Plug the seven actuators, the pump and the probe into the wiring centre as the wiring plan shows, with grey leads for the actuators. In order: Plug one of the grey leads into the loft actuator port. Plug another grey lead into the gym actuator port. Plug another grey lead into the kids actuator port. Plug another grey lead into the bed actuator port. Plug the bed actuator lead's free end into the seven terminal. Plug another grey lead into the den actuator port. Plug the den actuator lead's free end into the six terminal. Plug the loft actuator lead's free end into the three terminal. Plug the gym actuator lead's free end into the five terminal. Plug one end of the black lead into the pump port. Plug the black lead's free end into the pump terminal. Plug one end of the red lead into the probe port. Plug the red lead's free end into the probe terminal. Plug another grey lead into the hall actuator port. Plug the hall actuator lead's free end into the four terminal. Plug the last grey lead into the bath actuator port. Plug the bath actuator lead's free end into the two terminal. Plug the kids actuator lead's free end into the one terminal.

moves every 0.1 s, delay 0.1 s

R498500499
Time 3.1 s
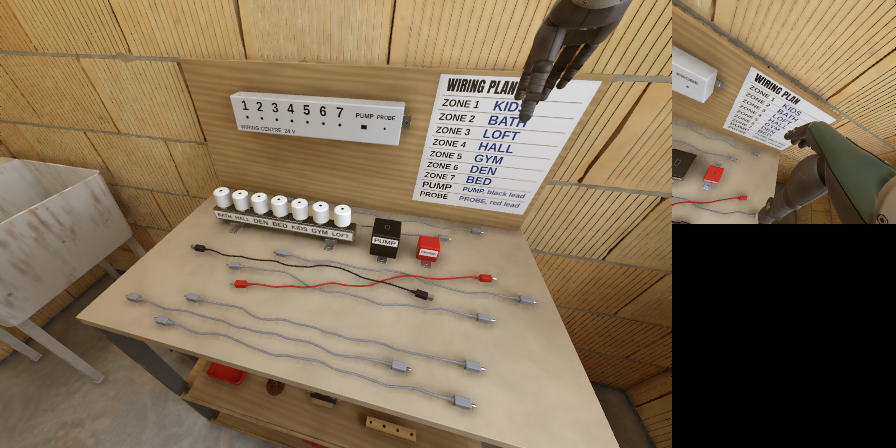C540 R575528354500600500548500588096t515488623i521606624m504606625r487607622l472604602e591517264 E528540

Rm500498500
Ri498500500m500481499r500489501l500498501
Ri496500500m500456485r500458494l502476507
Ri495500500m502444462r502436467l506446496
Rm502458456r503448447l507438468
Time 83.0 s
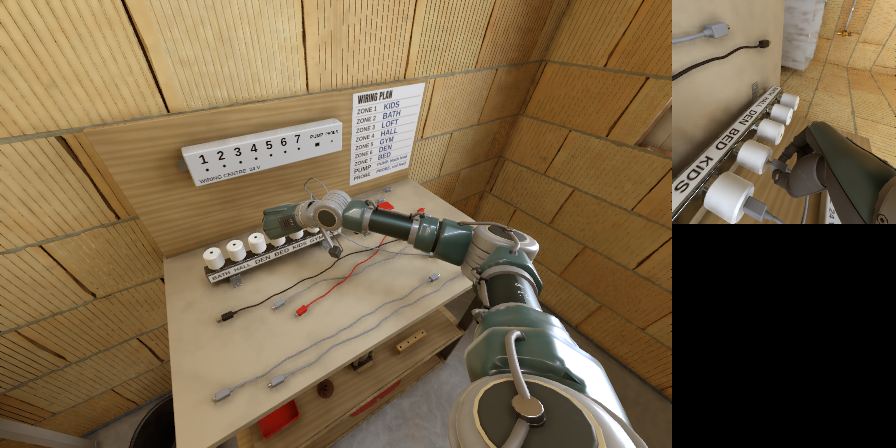C541 R460616384460550577413507451001t516536624i516559625m507545563r490543556l478542551e572584325 E467541

Rt503518494
hold
hold
R500503499t503515495i503484494
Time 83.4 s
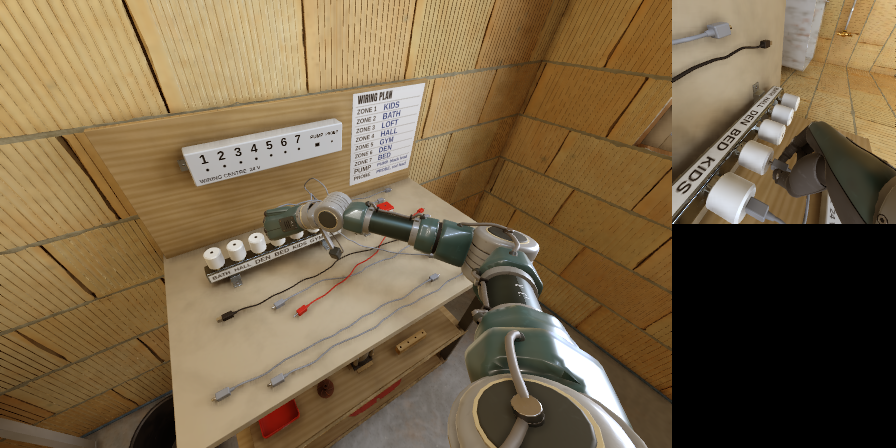C541 R460616384460550577413507451001t515536624i516560626m507545563r490543556l478542551e572585325 E467541

R499501499t501506498i501493498
R499500499t500499500i500501500
hold
R500496499t500498500i500502500
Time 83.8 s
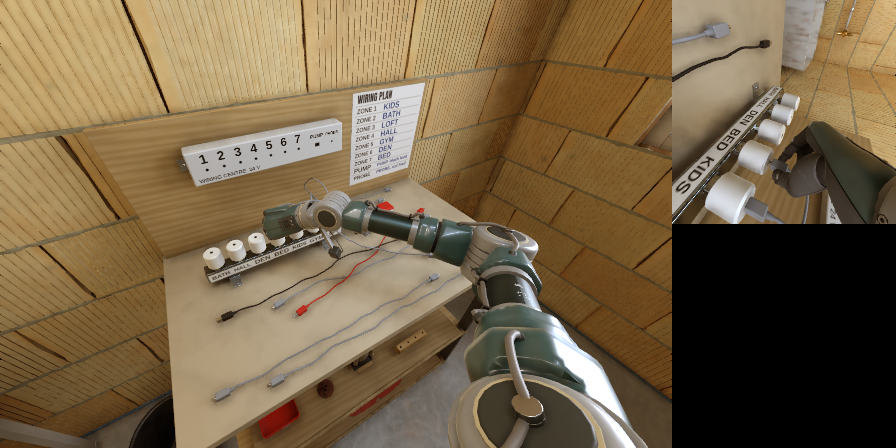C541 R459616384461551577413507451003t515535624i515561626m507545563r490543556l478542551e571584325 E467541

R499490499t500498500i500502500
R499485500t500495500i500504500m500500501
R499487499m500499505r500500503l500500503
R499491499i500502500m500499504r500497506l500499504
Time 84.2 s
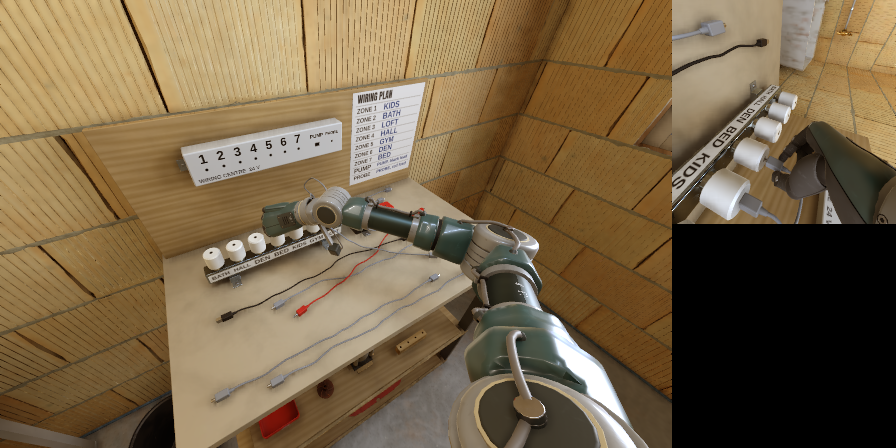C541 R459612384461551577413508451009t515530625i515565626m507544565r490543557l478542552e571583325 E467541

Rm500499507r500498504l501497504
Rr500497504l501498505
Rm499500505r500498503l500500503
Rr500499503l500500503
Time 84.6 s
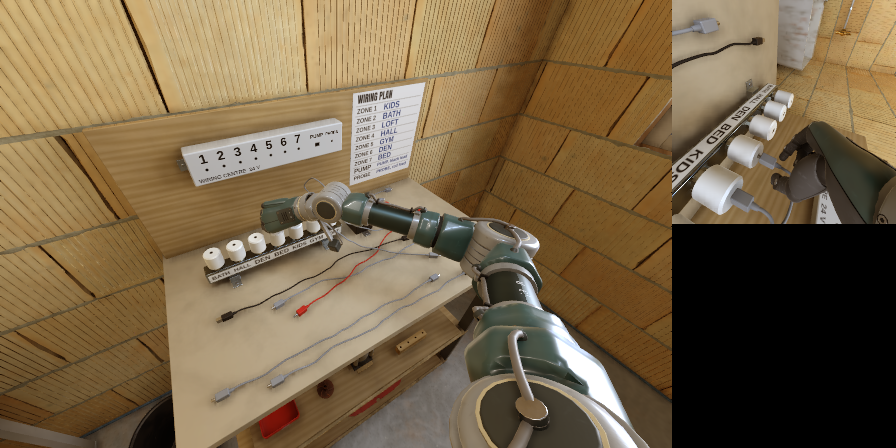C541 R459611384461551577413508451010t515529624i515566626m507543571r490540562l479539557e571583325 E467541

Rm500500502r500500502
Rm500500502
R499501498r500501501l501500501
Rr500501501
R500500498r500501501
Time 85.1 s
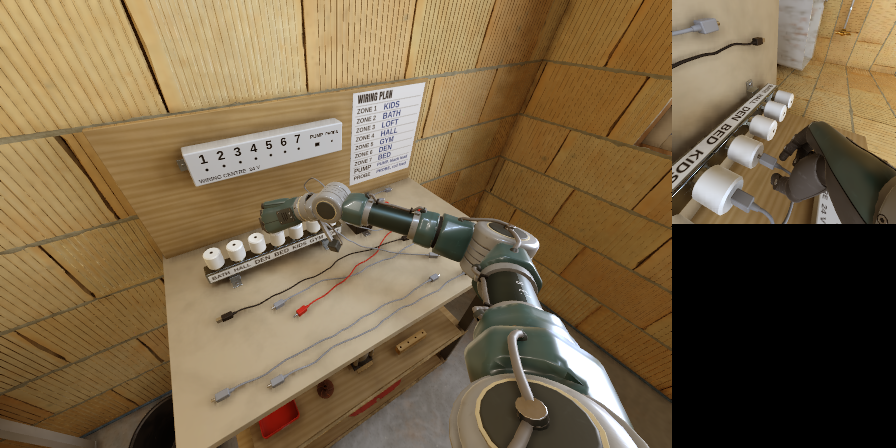C541 R459612384461551577413508451010t515529624i516566626m506543574r490540565l479539559e571583325 E467541

hold
hold
R499499499t499505500i500493500
R499499500
Rt500505500i501493500
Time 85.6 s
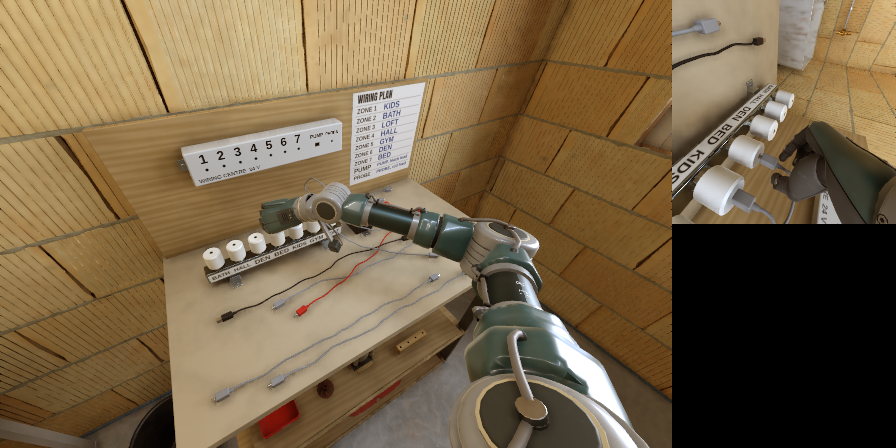C541 R459611385461551577413508451005t515533625i516561626m506543574r490540566l479539560e571583325 E467541

Rt500505500i501493500
Rt500505500i501493500
R500500498t500505500i500498499
R500503498t501504499i501493498
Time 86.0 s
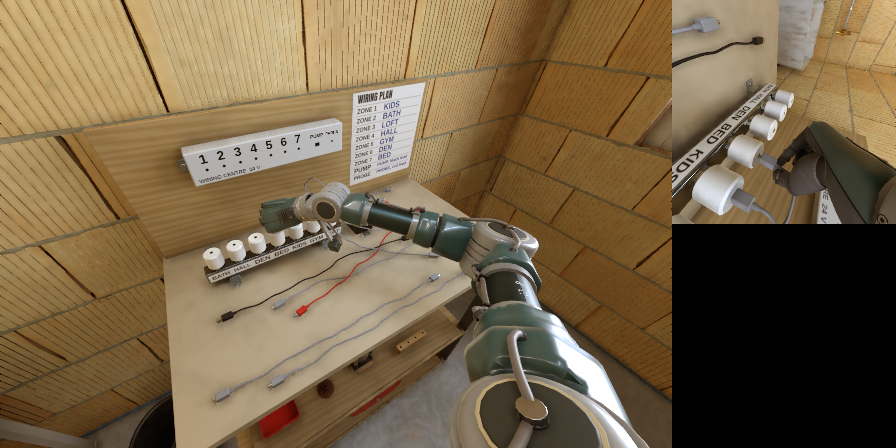C541 R459611385461551577413507451000t515536625i516556627m506543574r490540566l479539560e571583325 E467541

R501506497t501509497i502487496m500500498r500500499l500500499
R501509498t502514495i503483494m500500497r500500497l500500497
R502513499t502519494i503482493m500500497
R503517501t502520493i503481492m500500497r500500497
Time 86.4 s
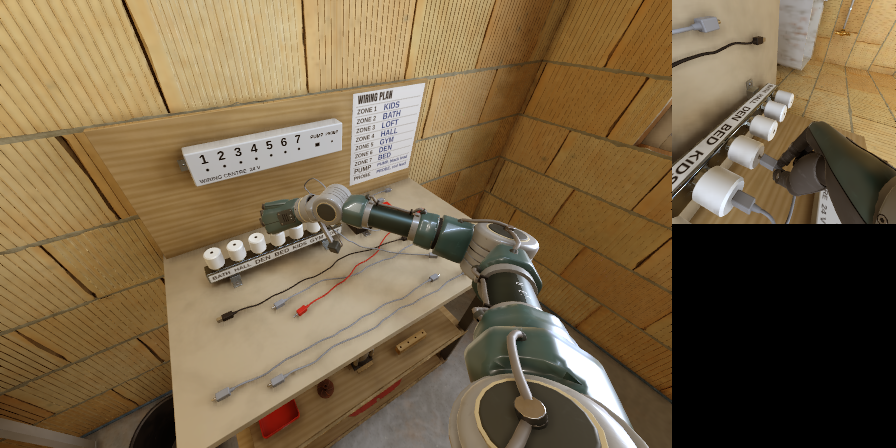C541 R459612385460549577413507451000t515536625i518552626m506543572r490540563l479539557e571584326 E467541

R504521501t502522492i503480491m500500497r500500497l501501498
R505520502m500500497l501501498
Rm500500497r500500497l501501498
Ri504478491m500500497l500500498
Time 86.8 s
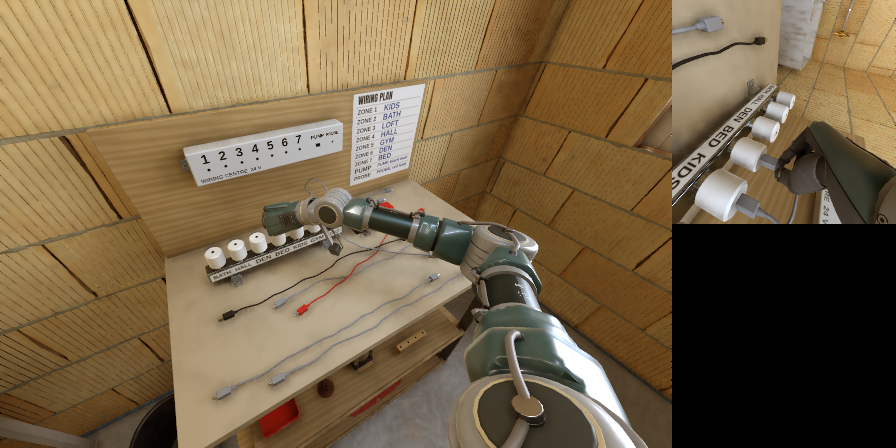C541 R459613386459549577413506450000t513540624i516554626m506543568r491540560l479540555e571585326 E467541

Rm500500497r499500497l500500498
R503515502m500500497
R501511501t503514495i503482493m500500499r500500499
R500504499t503501499i501496498m500500504r500500502l500500502
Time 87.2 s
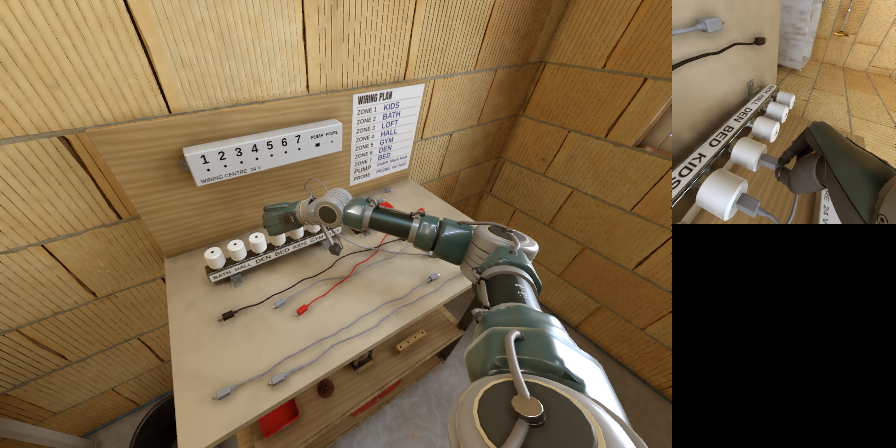C541 R459613386459549577413506450000t513540624i516555626m506543565r490540558l479540553e571584326 E467541

R499502499t502490500i499509499m500499507r500501505l501499506
Rt502487500i499515499r500500505l500499505
Rt501486501i499514499m500500502l500499504
Rt500493501i499510499m500500502r500500502
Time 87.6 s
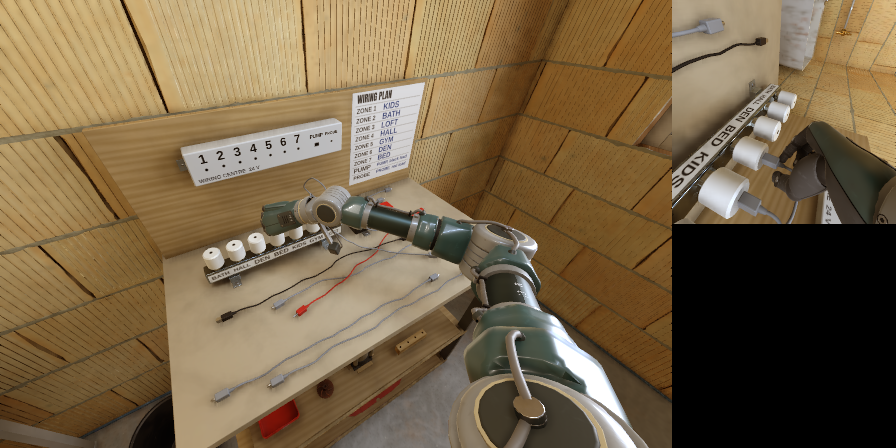C541 R459614385461551576413507451012t515528624i515567625m506543571r490540563l479539558e571584325 E467541

Rt500498500i500502500m500500502r500500502
Ri500498501r500500502l500500501
Rm500501502r500500502
Ri500497500
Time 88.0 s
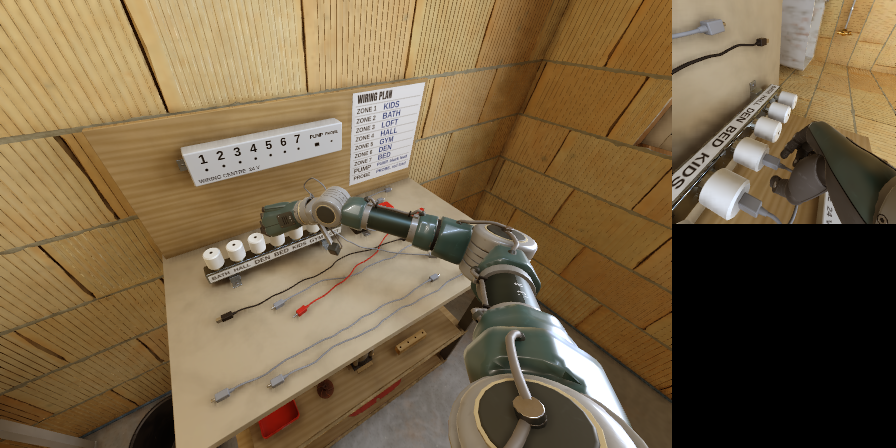C541 R459614384461551577413508451014t515526624i515568626m506543574r490540566l478539560e571584325 E467541

R501496495t500498500i500501499
R505487487
R513480479500502500500
R523480474500507501500
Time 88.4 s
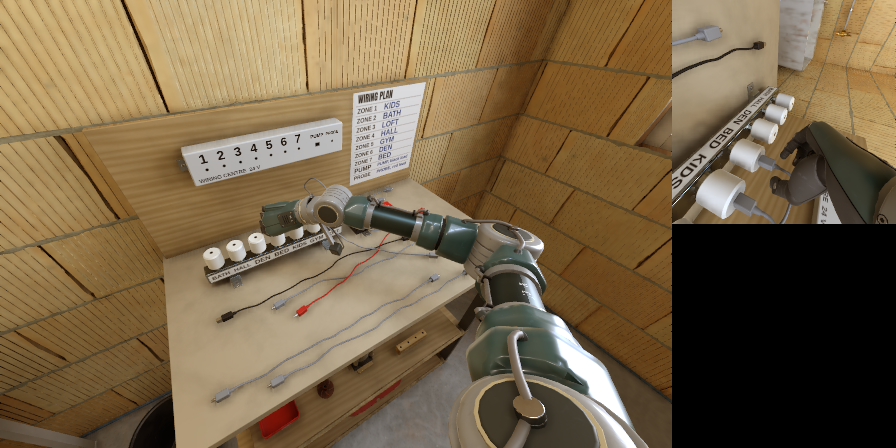C541 R462609380462551577413507451017t515524624i515569625m506544574r490540566l478539560e575582323 E467541

R531487475499513501500
R534497479499517501500
R534503484498519502500
R535506486498519502500
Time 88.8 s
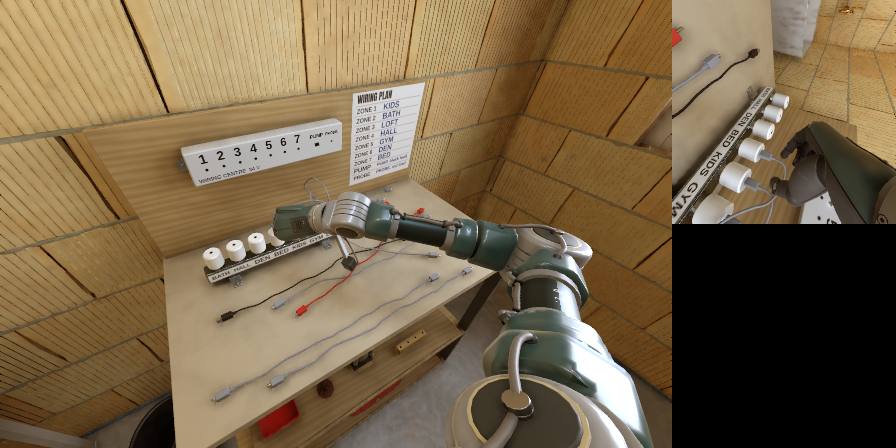C541 R476607372478552583404505471017t515524624i515570625m506544574r490540566l478539560e587579316 E467541

R535506487499520502500
R536506488499520502500
R535506490499520502500
R536506492498520502500
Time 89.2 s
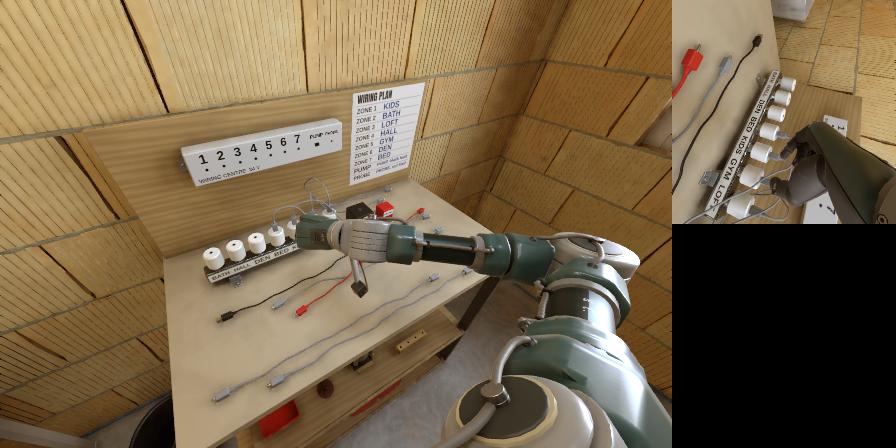C541 R492610368500553585400502499017t515524624i515570625m506544574r490540566l478539560e595576310 E467541

R535507494498520502500
R536508496499520501500
R536509498499520501500
R536509500498520502500
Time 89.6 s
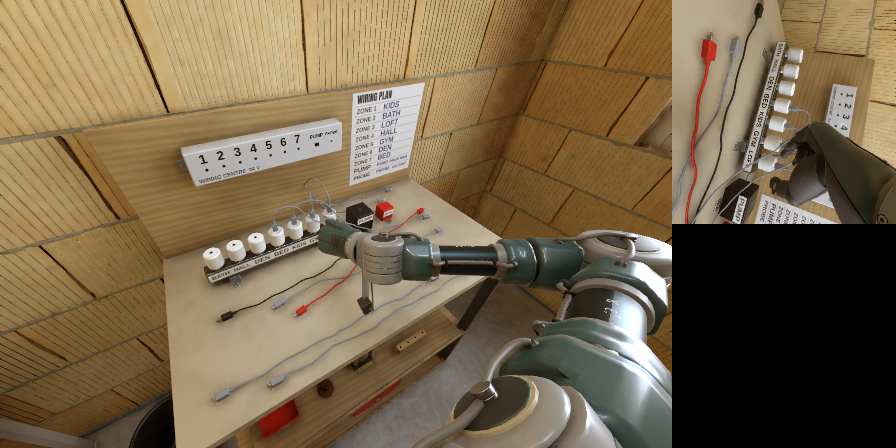C541 R508614366522555580404499527017t515524624i515570625m506544574r490540566l478539560e599570306 E467541

R536509502498520502500
R536510504498519501500
R536510505498519501500
R537509505499520501500
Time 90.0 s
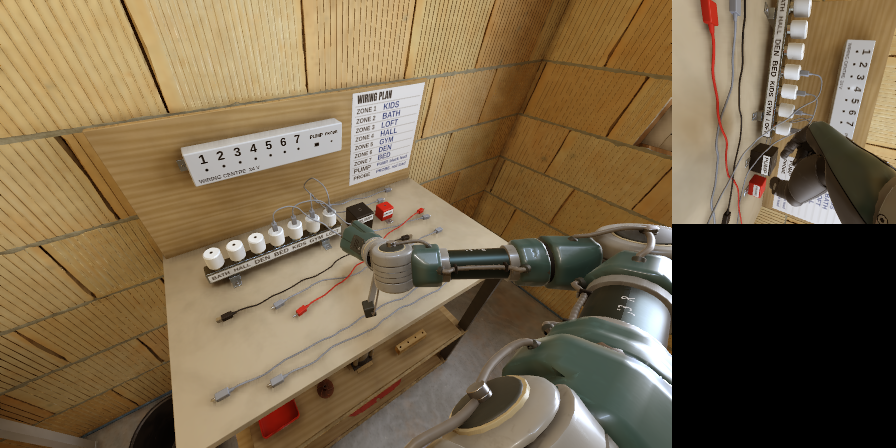C541 R526618368544559568417498556017t515524624i515570625m506544574r490540566l478539560e602565304 E467541

R537509505499520501500
R537509507499520501500
R537508508498520502500
R537508508498519502500
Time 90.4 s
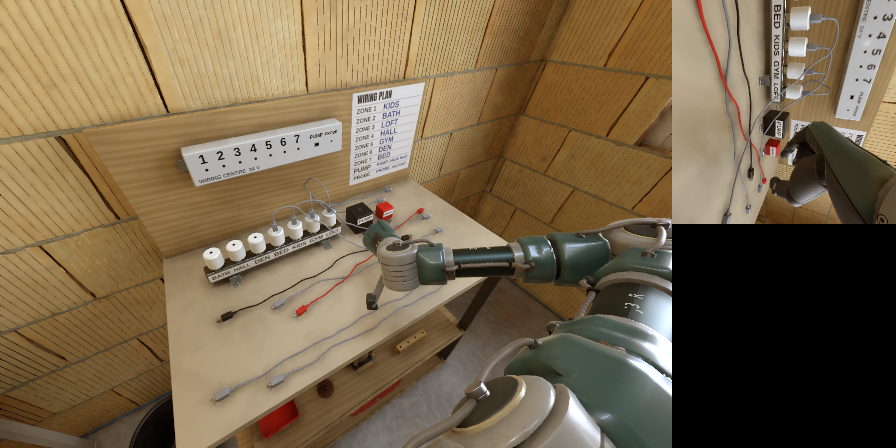C541 R540622371558561554434497575017t515524624i515570625m506544574r490540566l478539560e602562303 E467541

R537507508499519501500
R537506509499520501500
R537506510498520502500
R537505511498519502500
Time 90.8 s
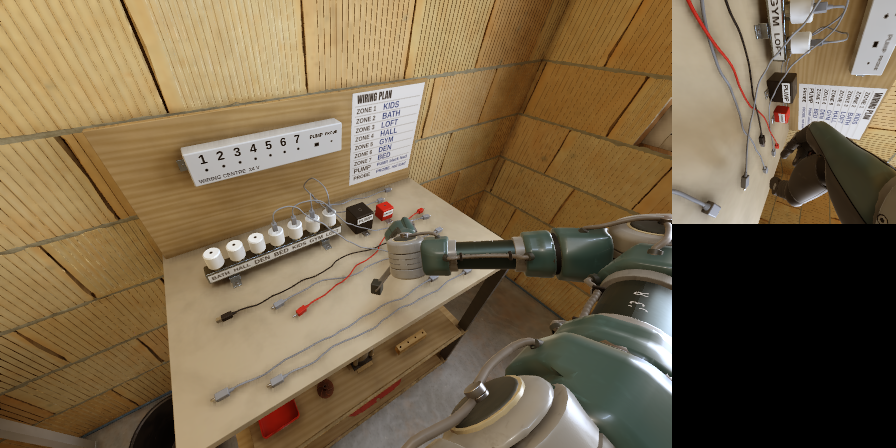C541 R557625374569564534457498590017t515524624i515570625m506544574r490540566l478539560e603560303 E467541

R537505510499519502500
R537505510499519501500
R535505510498518501500
R529504508498515501500
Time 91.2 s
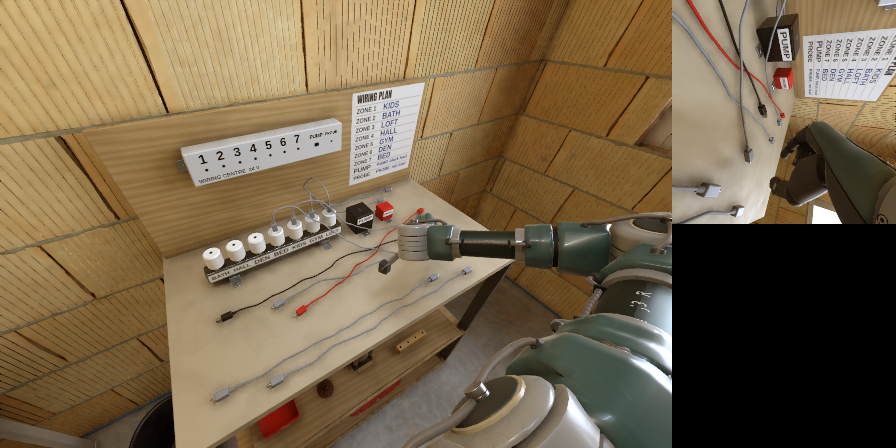C541 R573628378574566513483500599017t515524624i515570625m506544574r490540566l478539560e602561303 E467541

R520502505499511501500
R510500502
hold
hold
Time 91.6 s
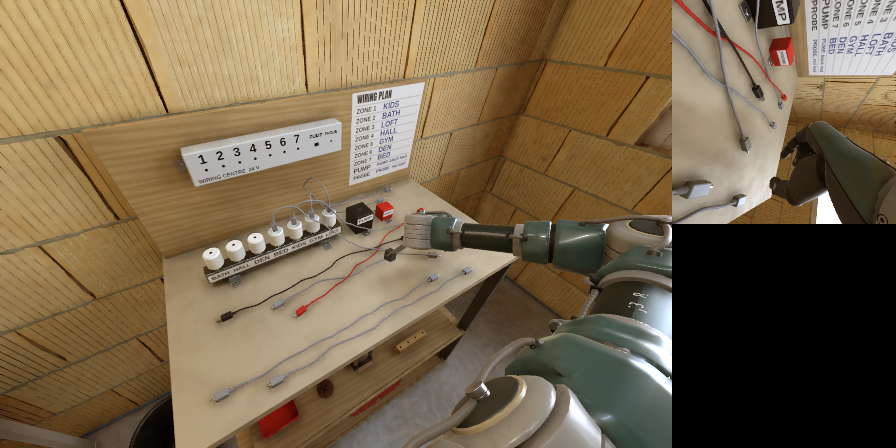C541 R578629380574567505493500600017t515524624i515570625m506544574r490540566l478539560e602562303 E467541

hold
R497506504501504499500
R494513509501508499500
R491521511500510499500e483540513
R492524510500509499500e480537513
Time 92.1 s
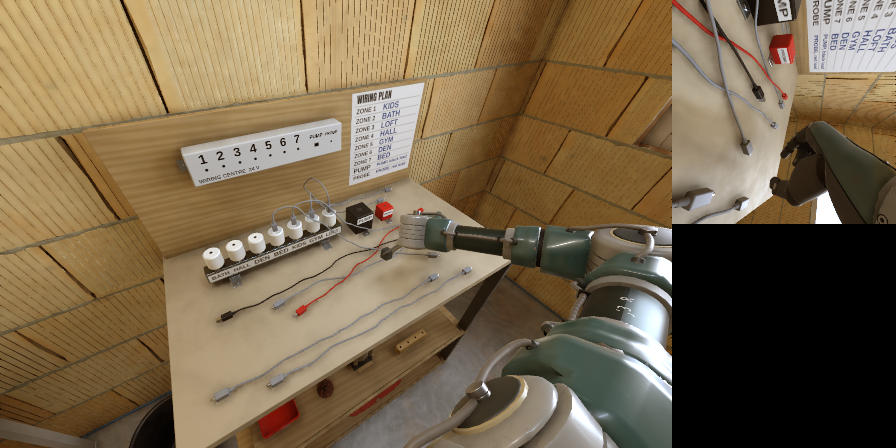C541 R577632382574567500500500600017t515524624i515570625m506544574r490540566l478539560e598573306 E467541

R494524506500506499500
R498522500
R500512498
hold
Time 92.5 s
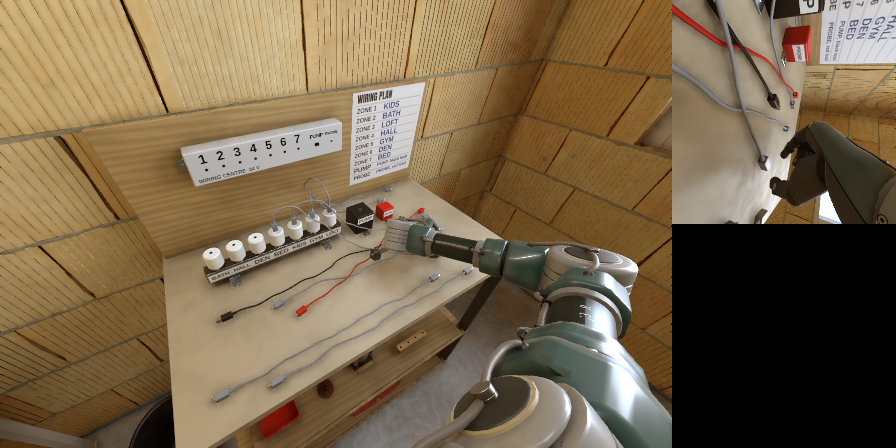C541 R575642384575566494508500600017t515524624i515570625m506544574r490540566l478539560e594581308 E467541

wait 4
R500499499
hold
hold
hold
R499505500t500505500i500497500
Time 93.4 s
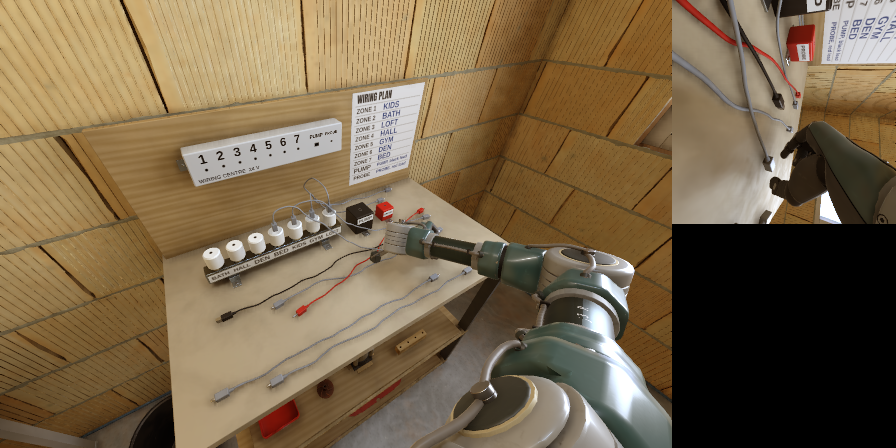C541 R575642385575566494507500600017t515524624i515570625m506544574r490540566l478539560e594581308 E467541

R499512500
R499513499t500505500i500497500
R500509499t500504500i500497500
Rt500504500i500497500
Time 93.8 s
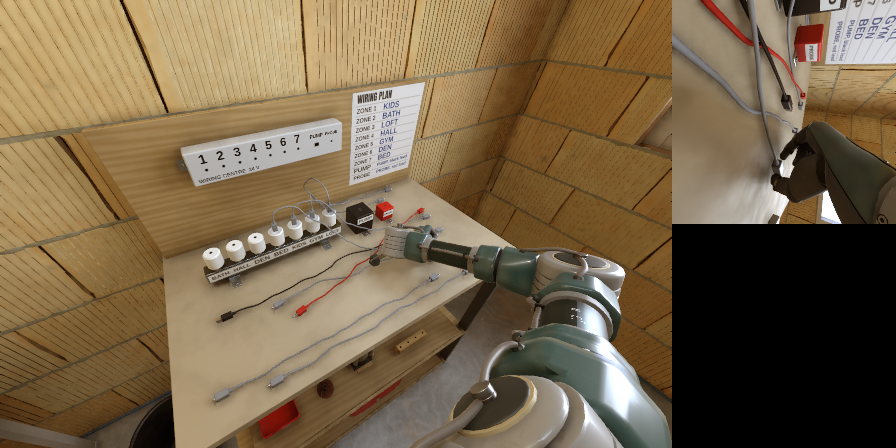C541 R575647385575566494507500600010t515530624i515566625m506544574r490540566l478539560e593584308 E467541

Rt500504500i500497500
Rt500504500i500496500
Rt501505500i501495500
Rt501505500i501495500
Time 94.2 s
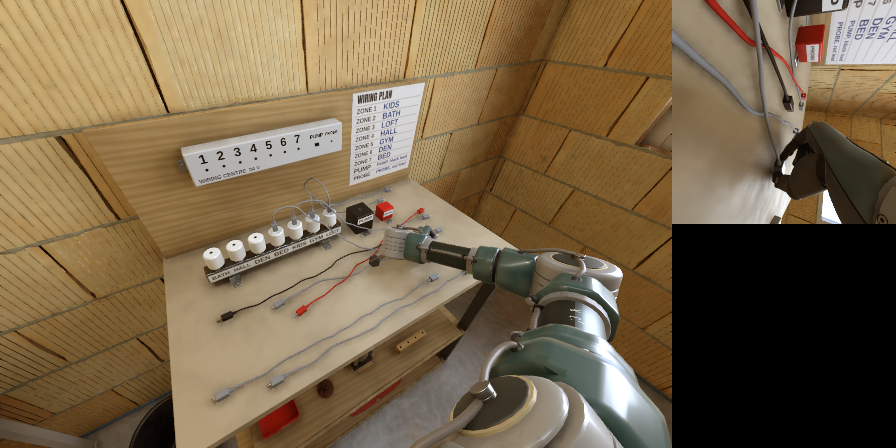C541 R575647385575566495507500600005t514534625i515565626m506544574r490540566l478539560e593584309 E467541

Rt501505500i501494500
Rt501505500i501493500
Rt500505500i501492500
Rt501505498i501492497m500500499
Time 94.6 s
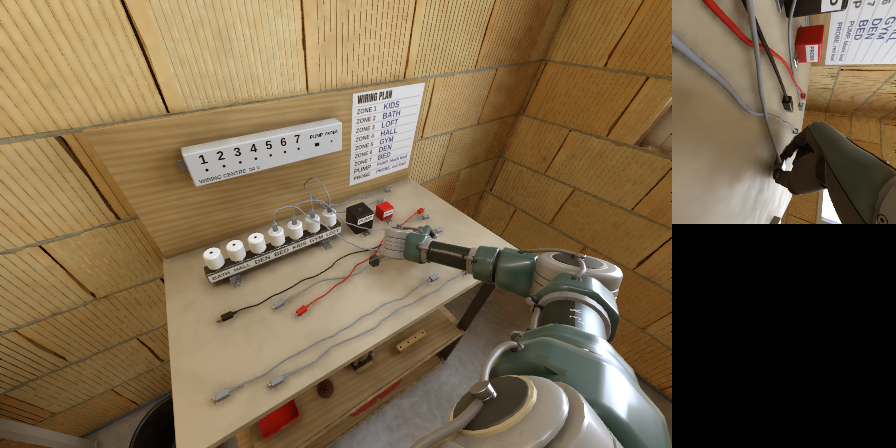C541 R575647386575566495507499600001t515537625i515563627m506544574r490540566l478539560e593584309 E467541

Rt501511496i502486495m500500497r500500497l501500498
Rt502517493i503481492
Rt502517493m500500497r500500497l501501497
Rt502517493i503480493m500500497r500500497l501500497
